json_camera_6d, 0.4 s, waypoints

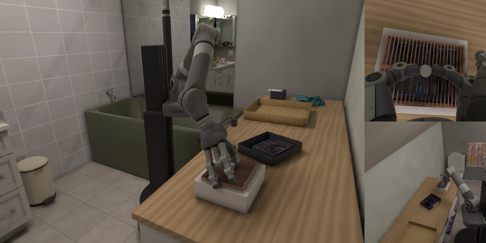R 179 163 815, 52 85 -6, -48 22 -85, 18, tips 0 -22 155, 30 108 170, 0 19 160, -30 109 168. Base. Camera 509, -3 -95 -33
{"arm": {"position": [0.179, 0.163, 0.815], "rotation": [0.712, -0.469, -0.522, -0.477, 0.224, -0.850], "gripper": 0.018, "thumb": [0.000, -0.022, 0.155], "index": [0.030, 0.108, 0.170], "middle": [0.000, 0.019, 0.160], "ring": [-0.030, 0.109, 0.168]}, "base": [0.000, 0.000, 0.000]}

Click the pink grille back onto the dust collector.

{"arm": {"position": [0.177, 0.160, 0.813], "rotation": [0.714, -0.471, -0.518, -0.475, 0.218, -0.853], "gripper": 0.004, "thumb": [0.000, -0.021, 0.157], "index": [0.030, 0.107, 0.170], "middle": [0.000, 0.016, 0.159], "ring": [-0.030, 0.107, 0.170]}, "base": [0.000, 0.000, 0.000]}
